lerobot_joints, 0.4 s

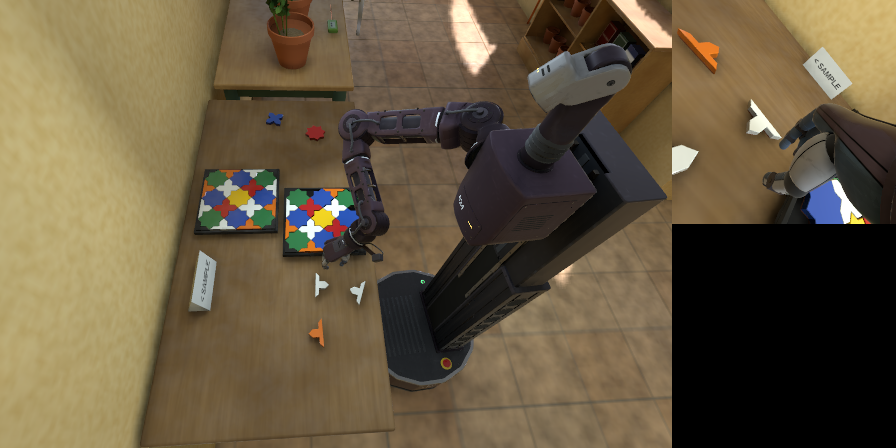R joints 66 33 -109 121 17 -78 99, 407 -34 48, 0 0 -100, 99 12 0, 19, tips 12 17 105, 13 61 105, 6 37 62, -8 34 55, -18 33 50. Torso joints 738. Base. Camera 522 396 979, -13 -52 -85, -99 14 6
{"j1.pos": 66.2, "j2.pos": 32.6, "j3.pos": -109.5, "j4.pos": 121.1, "j5.pos": 16.9, "j6.pos": -77.9, "j7.pos": 98.9, "grip.pos": 24, "thumb_x.pos": 12.3, "thumb_y.pos": 16.9, "thumb_z.pos": 104.5, "index_x.pos": 12.7, "index_y.pos": 61.2, "index_z.pos": 105.3, "middle_x.pos": 5.6, "middle_y.pos": 36.6, "middle_z.pos": 62.2, "ring_x.pos": -8.3, "ring_y.pos": 33.6, "ring_z.pos": 55.5, "little_x.pos": -18.0, "little_y.pos": 32.9, "little_z.pos": 50.1, "t1.pos": 738.1, "forward.pos": 0.0, "left.pos": 0.0, "turn_left.pos": 0.0}

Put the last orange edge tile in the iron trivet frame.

{"j1.pos": 71.2, "j2.pos": 24.3, "j3.pos": -111.2, "j4.pos": 110.1, "j5.pos": 22.6, "j6.pos": -60.9, "j7.pos": 84.4, "grip.pos": 24, "thumb_x.pos": 12.8, "thumb_y.pos": 16.1, "thumb_z.pos": 104.4, "index_x.pos": 13.2, "index_y.pos": 61.7, "index_z.pos": 105.2, "middle_x.pos": 5.5, "middle_y.pos": 35.9, "middle_z.pos": 62.3, "ring_x.pos": -8.3, "ring_y.pos": 33.6, "ring_z.pos": 56.3, "little_x.pos": -17.8, "little_y.pos": 33.0, "little_z.pos": 50.1, "t1.pos": 739.0, "forward.pos": 0.1, "left.pos": -0.2, "turn_left.pos": 0.0}
